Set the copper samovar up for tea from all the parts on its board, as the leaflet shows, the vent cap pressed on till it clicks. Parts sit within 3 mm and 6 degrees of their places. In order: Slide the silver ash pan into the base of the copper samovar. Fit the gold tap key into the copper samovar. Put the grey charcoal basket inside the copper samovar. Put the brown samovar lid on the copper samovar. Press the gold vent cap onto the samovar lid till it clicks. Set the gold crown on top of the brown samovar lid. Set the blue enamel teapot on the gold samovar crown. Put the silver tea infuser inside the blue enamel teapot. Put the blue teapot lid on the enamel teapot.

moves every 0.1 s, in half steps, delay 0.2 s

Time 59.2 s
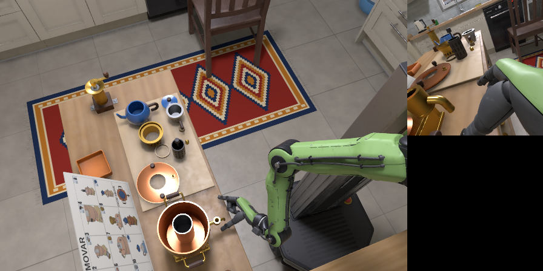C563 R515805323418557495494500600070t515488623i515603625m506544581r490540566e559722341

R501498491497496498500t500511501i500489500
R501496482494490494500
R504494470490484490500t500512500i500494499
R509494461486480488500t500511500i500492499
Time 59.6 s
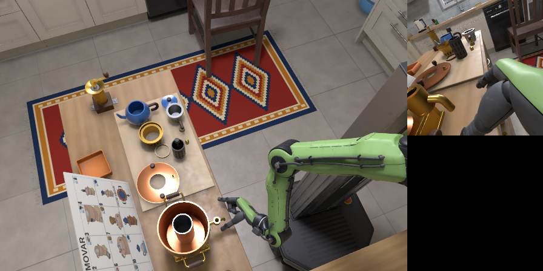C563 R515805322418557494493501600062t515492624i515595627m506544574r490540566e559722341

R515492453484476484500t500512500i500488500
R519492451483474481500t500512500i500489500
R521490452483476481500t500511500i500495500
R522492457484480484500t500503500i500495500
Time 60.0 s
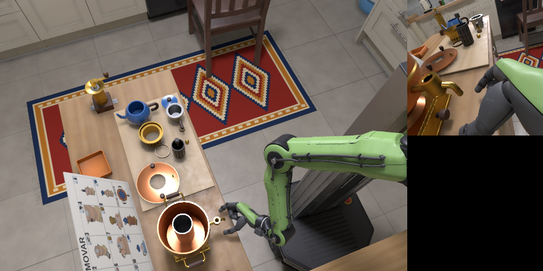C563 R516804316424562480482509598044t515506624i515585625m506544574r490540566e555717343

R519494467489484487500t501505499i501491499m500500499r500500499
R515496478492488491500t500501500i500497500m501500500r500500501
R509496489t500504500i500496500r500500501
R504498498t501514498i501487497m500500498r500500498
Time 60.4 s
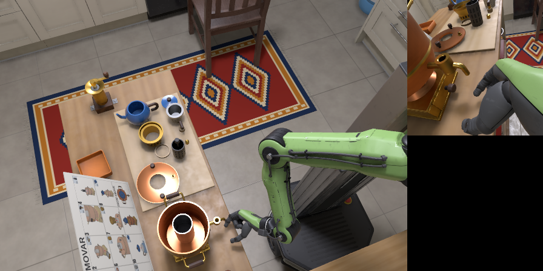C563 R522802305438568460468524592027t515516624i515574625m506544574r490540566e551711344

Rt500501500i500502500m499500500r500500499
Ri499506501
Rr500500501
Rm500500501 B500500496
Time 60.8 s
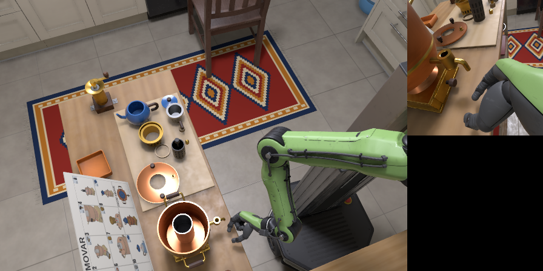C563 R523802303440568458466527590014t516525623i516565624m506544573r490540565e550710345

B500500489
B500500480
B500500471
B500500463
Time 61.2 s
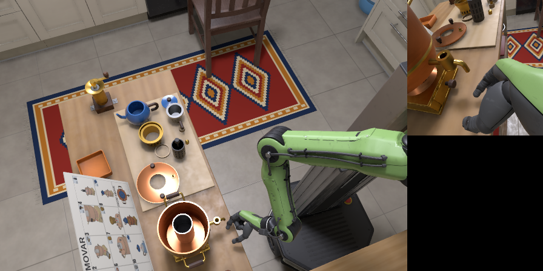C563 R523802304440568458467526590024t515519624i515574626m506544574r490540566e550710346

R499500502 B500500455
B500500448
B500500442
B500500436
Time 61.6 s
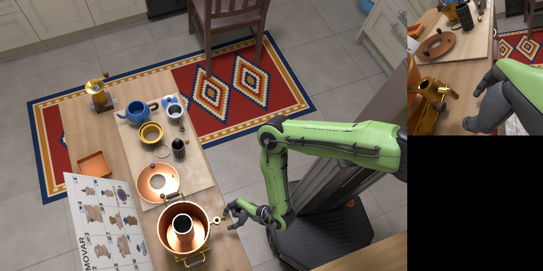C563 R520802316437568463475526593025t515519624i515574626m506544574r490540566e551710356

R501500503 B500500430
B500500426
B500500422
B500500419
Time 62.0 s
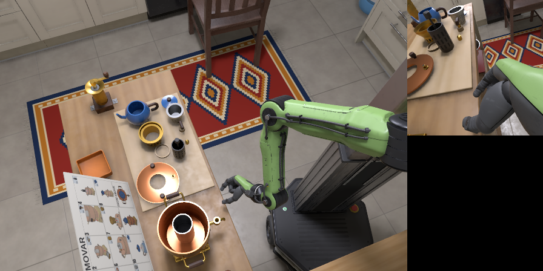C563 R517802342431568477494526596025t515519624i515574626m506544574r490540566e555710374

R500500500500500500500 B500500415
B500500414
B500500414
B500500414
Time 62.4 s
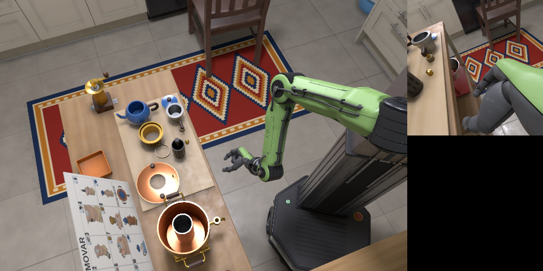C563 R521802374427568494517527595025t515519624i515574626m506544574r490540566e565710395

B500500414
B500500416
R502498499 B500500420
B500500423
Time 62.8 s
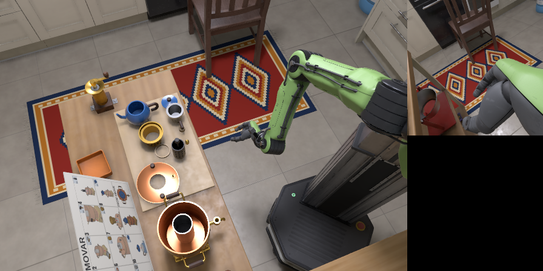C563 R532802405428568512540527588025t515519624i515574626m506544574r490540566e581710415

B500500427
R499500498 B500500432
B500500438
B500500444
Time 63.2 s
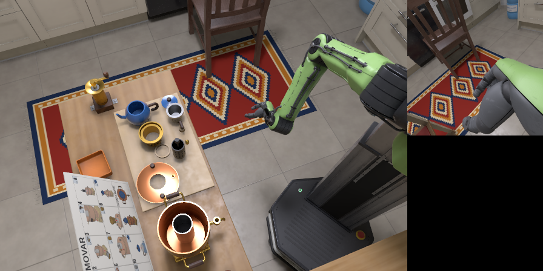C563 R549802430432568528558527577025t515519624i515574626m506544574r490540566e599710429

B500500450
B500500458
R499500498 B500500466
B500500474
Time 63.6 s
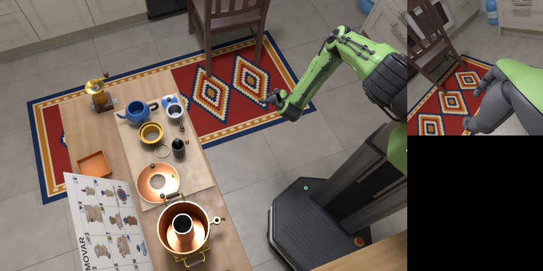C563 R565802445438568539570527566025t515519624i515574626m506544574r490540566e614710436

B500500482
R499498499 B500500491
hold
hold
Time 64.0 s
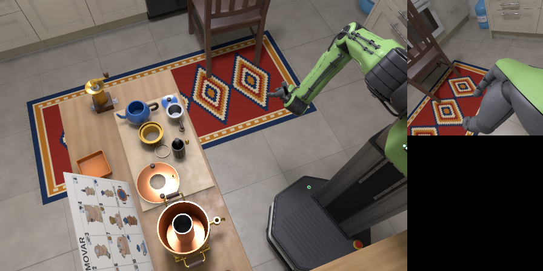C563 R573802452441568543575527560025t515519624i515574626m506544574r490540566e621710439

R499500499
R494502497497502506500
R487504495494504511500
R479508492489506518500
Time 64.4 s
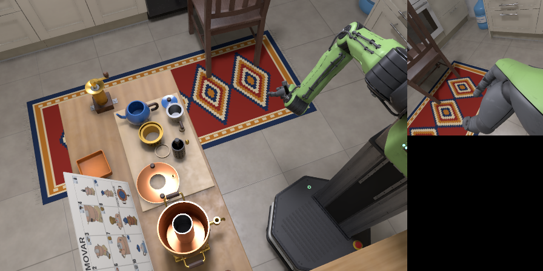C563 R574802452442568544576527560025t515519624i515574626m506544574r490540566e622710439

R472510487486508523500
R468512486483512526500
R465512486480512529500
R465512486479512530500
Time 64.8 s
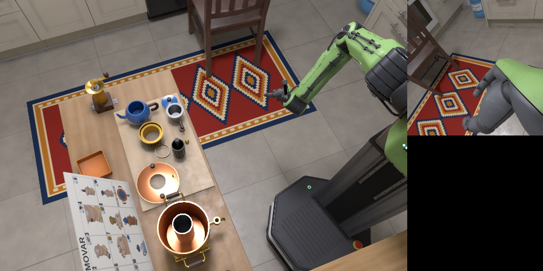C563 R570803450435564542574540554025t515519624i515574626m506544574r490540566e620710439

R465510483477514529500
R464508481479514527500
R464508481478514526500
R464508481476514524500
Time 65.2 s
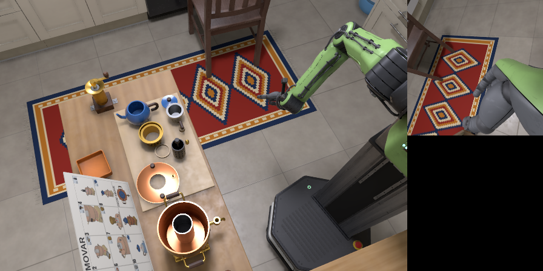C563 R562805447427555540568562540025t515519624i515574626m506544574r490540566e618710439

R466508480475514526500
R466506480473514524500
R466504480475514523500
R464504479474514521500
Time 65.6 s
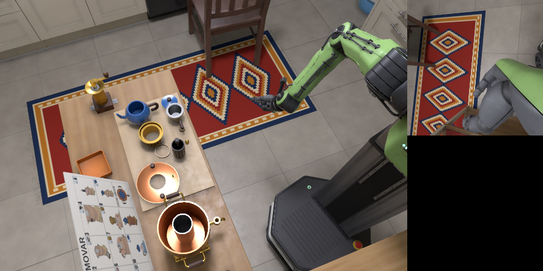C563 R554807443421548539558579521025t515519624i515574626m506544574r490540566e616710439

R464504479472514520500
R466502477472514520500
R466502477471514518500
R466500477471514518500
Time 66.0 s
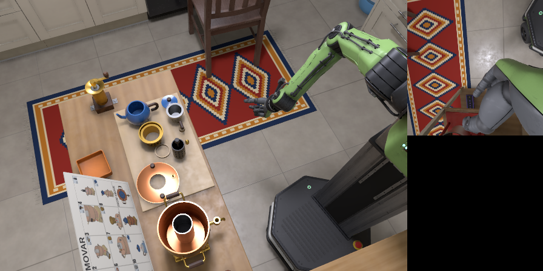C563 R546808439418542539546589499025t515519624i515574626m506544574r490540566e613710439

R464498479469514517500
R463498477468514516500
R464496476468514516500
R464494476468514513500
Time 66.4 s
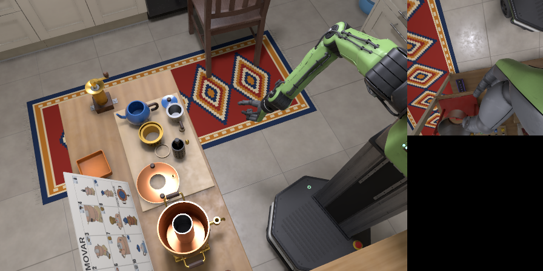C563 R539808434417540539532592476025t515519624i515574626m506544574r490540566e610710439

R464494476468514513500
R464494476467514511500
R463492474466512510500
R463488474466512510500
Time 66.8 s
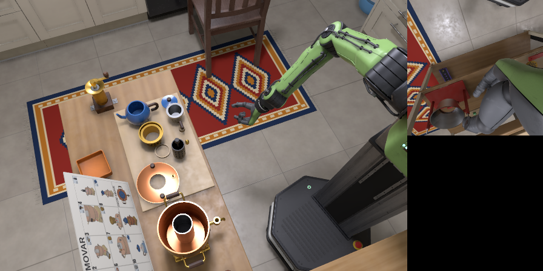C563 R532807430417540539521587455025t515519624i515574626m506544574r490540566e607710439

R461486476466512510500
R461486476464510508500
R463484474466510507500
R460482474464510505500
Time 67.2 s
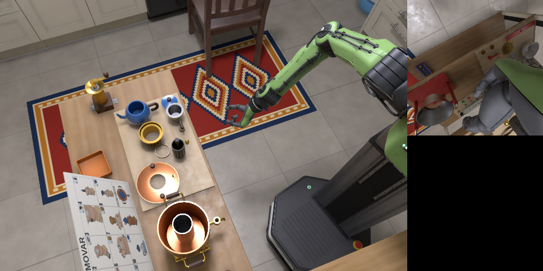C563 R523805424418544536508572431025t515519624i515574626m506544574r490540566e603710439

R459478473464508505500
R459476473463508504500
R457474474463506504500
R456470475463506504500
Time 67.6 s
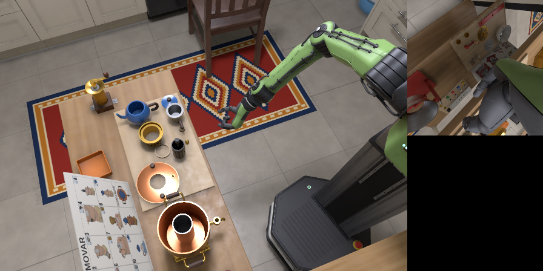C563 R515801418418549530499552414025t515519624i515574626m506544574r490540566e599709439

R456468475464504503500
R453464475463504504500
R447460475463504504500
R442454475463504504500
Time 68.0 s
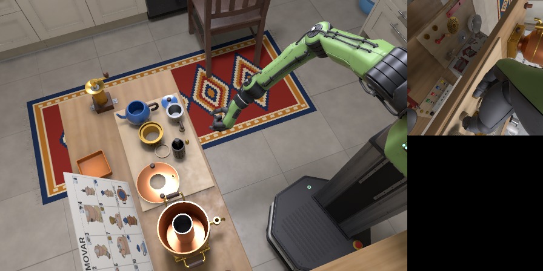C563 R506795413418554520494527404025t515519624i515574626m506544574r490540566e594709438

R439456477466506507500
R443478485476512509500
R449502492488520508500
R465518497497520506500
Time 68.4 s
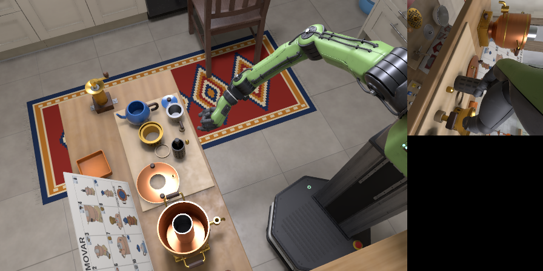C563 R496787408417555509491504400025t515519624i515574626m506544574r490540566e589710436

R476522500498516504500
R489516502
R496506501500504500500
R500500500
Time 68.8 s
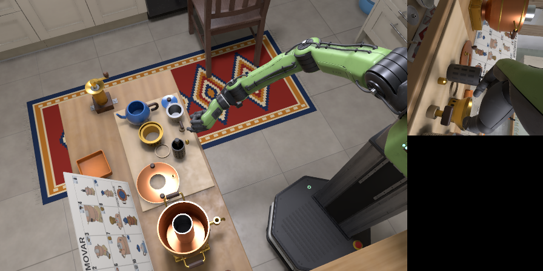C563 R486788407416552516478494403025t515519624i515574626m506544574r490540566e587718429

hold
R499500499
R493506501501504501500
R486514505501508501500
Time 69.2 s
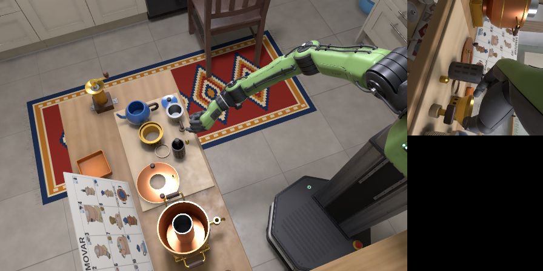C563 R485789407416552517477494403025t515519624i515574626m506544574r490540566e587719428

R477524507500514503500
R468532510500520503500
R468536510500520503500
R474534507501518501500
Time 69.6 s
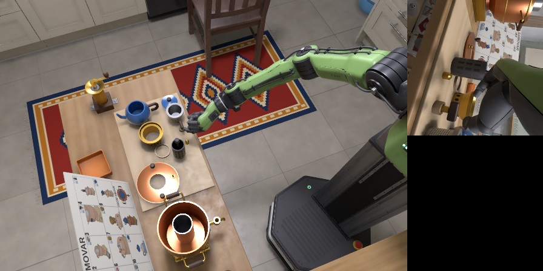C563 R483792408417551522471494404025t515519624i515574626m506544574r490540566e585722424

R480528505501512501500
R484518504501510501500
R493510501
hold
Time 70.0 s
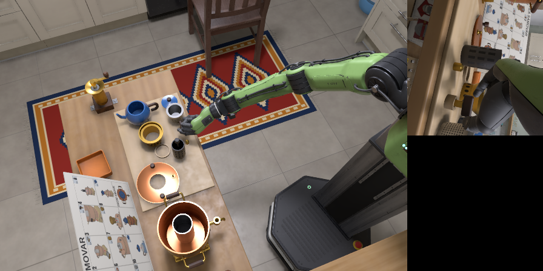C563 R477799410419550532460494409025t515519624i515574626m506544574r490540566e580728414

hold
Rt500505500i500495500
Rt500509500i500491500
Rt500506499i500494499m500500499
Rt500502500i500496499m501500500
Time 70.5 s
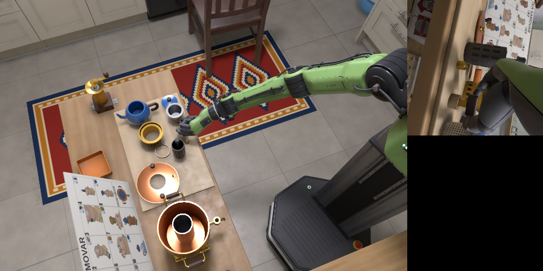C563 R476800411420549534458494409024t515519624i515574626m506544574r490540566e579729411

Rt500503500i500495500
Rt500502500i500497500
Rt500503500i500497500m499500500
R500500500i500497499m499500500
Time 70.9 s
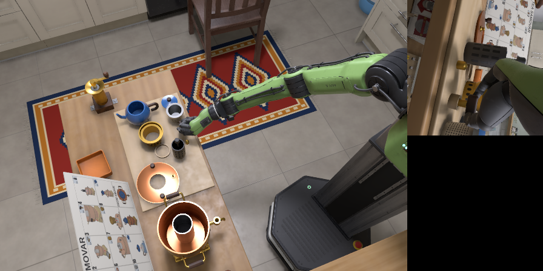C563 R476800411420549534458494409013t515526624i515566625m507544574r490540566e579729411

Rt500508498i501491498m500500498r500500498
Rt500501500i500499500m500500501r500500501
Rt500506499i500495499m500500499r500500499
Rt501510497i501491497m500500497r500500497
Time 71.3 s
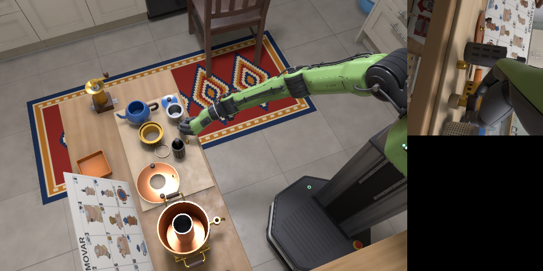C563 R476800411420549534458494409008t515529624i516562625m506544574r490540566e579729411

Rt501512497i502489497r500500497
R506500497500498500500t501508498i501493498m500500497r500500497
R511500498500496500500t500504499i500496499m500500497r500500497
R513500496499496499500t500502500i500498500m500500497
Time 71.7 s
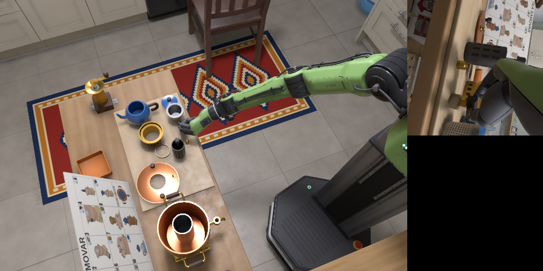C563 R476800411420549534458494409001t515534623i516557624m506544571r490540563e579729411

R511500498t501500500i500499500m500500497r500501497
R507500499500498500500t501499500i500500499r500501499
Rt501498500i500500499m499500500r500501501
Rt500498500i500501500m500500502r500500502
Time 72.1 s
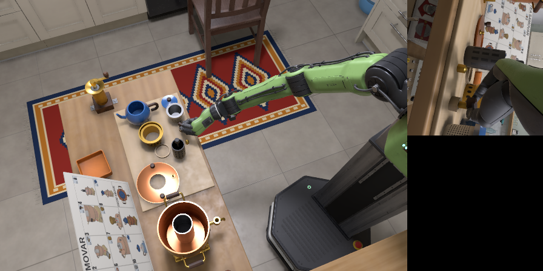C563 R478800410420550532460494409002t515534623i516559625m506544568r490540559e580728413

Rt500501500i500498500m500500503r500500503
Rt500507499i501493499
Rt501513497i502488496m500500499r500500499
Rt501514496i502487495m500500497r500500497
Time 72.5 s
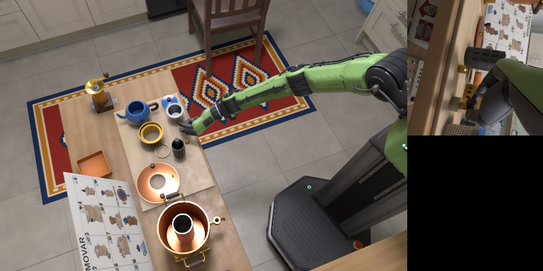C563 R478800410419550531460494408004t516532624i516559625m506544569r490541561e581728413

Rt501515495i502486494
Ri502487495m500500497r500501497
R501496499m500500497
R500486500500496500500m500500497r500501498
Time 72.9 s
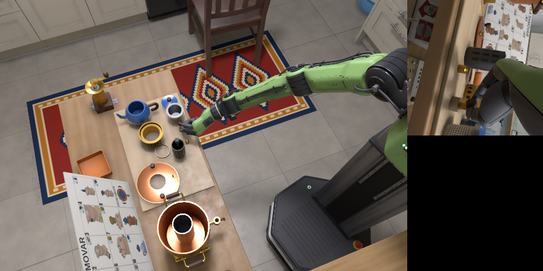C563 R478800410419550531460494408001t515535624i516557624m506544567r490541559e581728413

R501472501500494500500
R501464501500492500500m500501498r500501499
R501464501500492500500
R500476500
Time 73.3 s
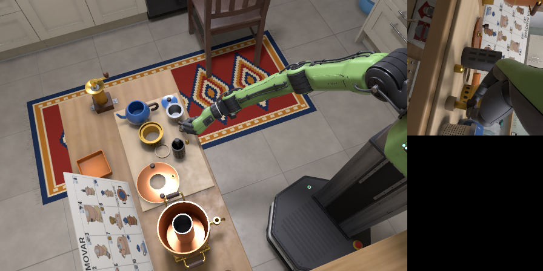C563 R478797410418550530462494408000t515535624i516557624m507544564r490542557e582727416

R500490500500498500500
hold
hold
R492486497500504497500
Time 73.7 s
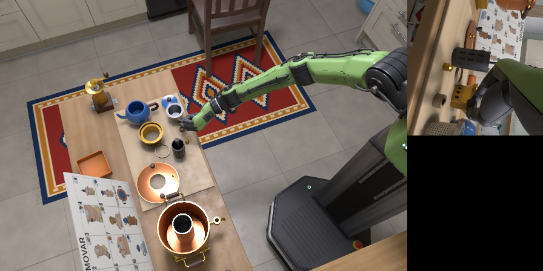C563 R478792410418550527466494406001t515535624i516557624m507545563r490543556e583724421

R480470493497508494500
R469448493496514490500
R466432496498520486500
R471426504501526486500t503514495r500500499
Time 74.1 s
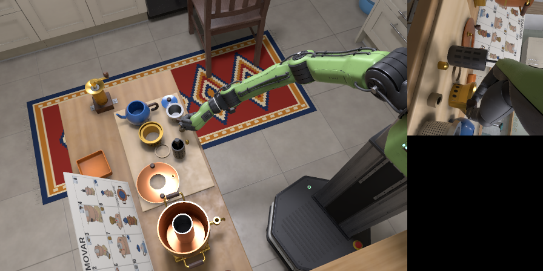C563 R477790410419552528463494407001t515535624i516557624m507545562r490543556e582722422

R480428513501530486500
R491434519502534487500
R502442523503536489500
R512454525503536492500
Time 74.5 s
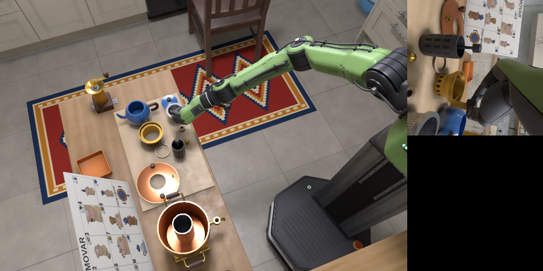C563 R471776411431559541447498415001t516535623i516557624m507545562r490543556e579712429

R517460525502536493500
R526466528503536494500
R531470528503538497500
R540476529503538497500
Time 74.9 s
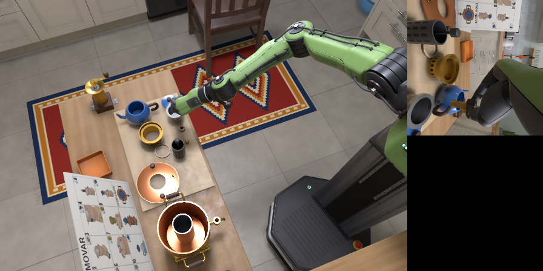C563 R473766416446563556429503429001t516535623i516557624m507545562r490543555e576703435

R547482528501538499500
R554486527503538500500
R560490527504538502500
R568494527504538502500
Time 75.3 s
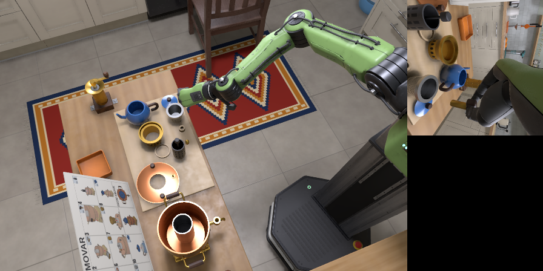C563 R482760423467563570412506454001t516535623i516557624m507545562r490543555e574695438

R574496527506536503500
R582498528506536503500
R589498527507538505500
R598500524507536505500
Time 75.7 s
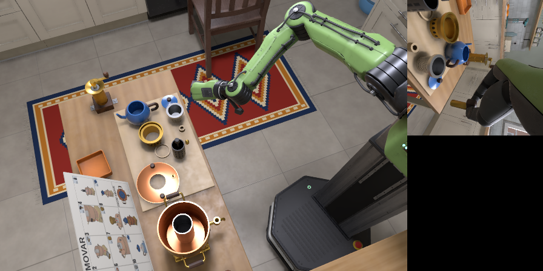C563 R497758429486561578402505479001t516535623i516557624m507545562r490543555e575690440

R602500523507534505500
R604500522508532506500
R604498522508530506500
R600496520507526505500
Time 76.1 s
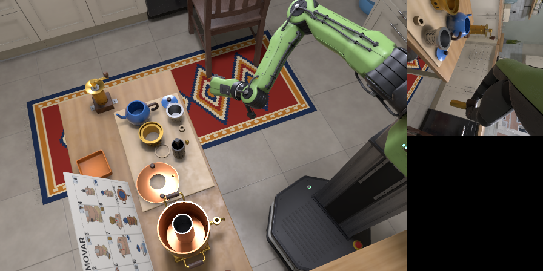C563 R517758434503557582400501504001t516535623i516557624m507545562r490543555e577687442

R591494517507524505500
R570494512506518503500
R549496509504512502500
R527498505
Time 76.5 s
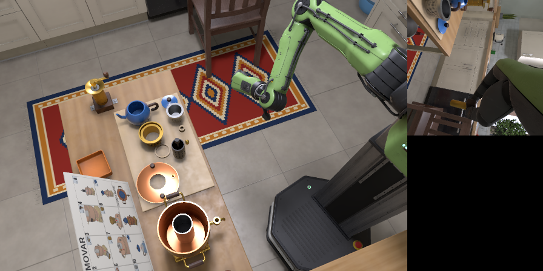C563 R535757438515554583402496520001t516535623i516557624m507545562r490543555e580685445

R508500500501504499500
R500500500
hold
R499498499
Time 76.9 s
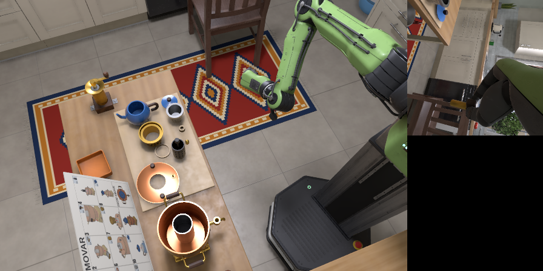C563 R545756440520552583404494527001t516535623i516557624m507545562r490543555e582685445

B500500504
B500500511
B500500521
B500500530
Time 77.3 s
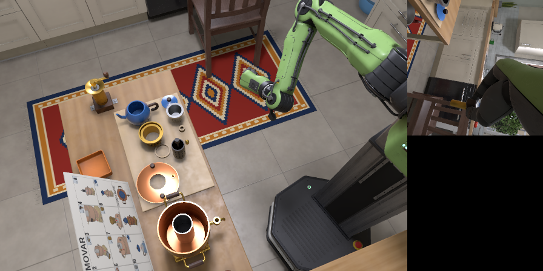C563 R544756439521552583404494528001t516535623i516557624m507545562r490543555e582686445

B500500539
B500500546
R499500498 B500500554
B500500560
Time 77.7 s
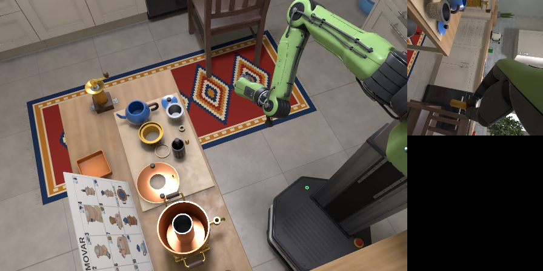C563 R537756431514552584402494520001t516535623i516557624m507545562r490543555e574686439

B500500566
R501498497500498500500 B500500571
B500500576
B500500581
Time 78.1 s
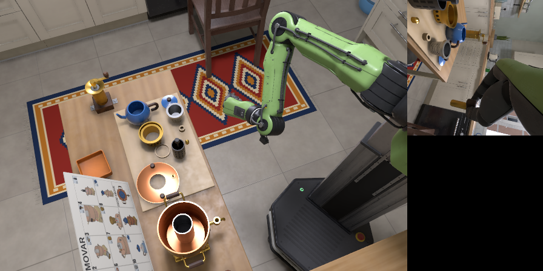C563 R523756410499552586400494503001t516535623i516557624m507545562r490543555e559686425

R499500498 B500500583
B500500585
B500500586
B500500586
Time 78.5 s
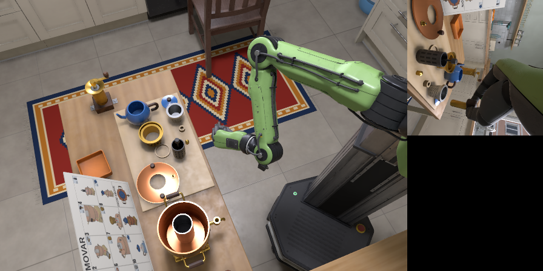C563 R511756379479552583402494479001t516535623i516557624m507545562r490543555e542685402

B500500586
B500500584
B500500581
B500500578
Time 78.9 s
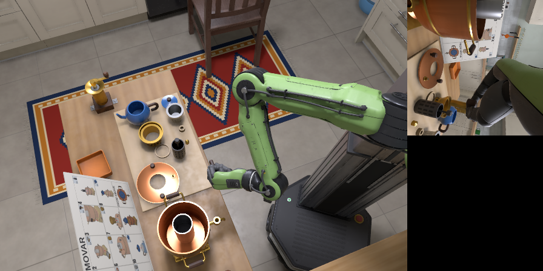C563 R507756343459552575411494456001t516535623i516557624m507545562r490543555e531686374

B500500573
B500500568
B500500561
B500500556
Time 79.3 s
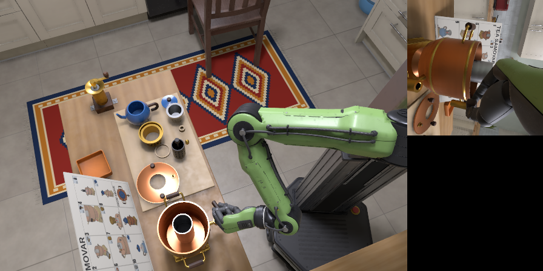C563 R510756311443552564423494437001t516535623i516557624m507545562r490543555e527686346

R501500503 B500500548
B500500541
B500500532
B500500523
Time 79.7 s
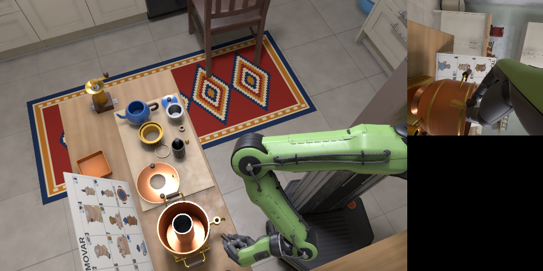C563 R518756288434552554434494425001t516535623i516557624m507545562r490543555e529685326

R499500502 B500500514
B500500506
hold
hold
